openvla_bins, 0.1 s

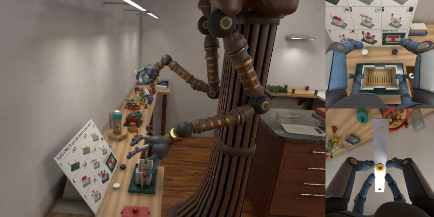R -170 -226 1866, -70 46 54, -71 -48 -51, 44, tips 0 -32 178, 33 2 178, 2 32 177, -31 -2 177. L -124 255 1191, -81 54 23, -38 -78 50, 159, tips 0 87 180, 75 0 179, 4 -92 179, -93 4 179. Base. Camera 1659, 4 -94 -33

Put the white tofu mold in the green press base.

128 128 128 128 128 128 38 128 128 128 128 128 128 128 128 128 128 128 128 128 130 129 128 128 128 189 128 128 128 128 128 128 128 128 128 128 128 128 128 128 128
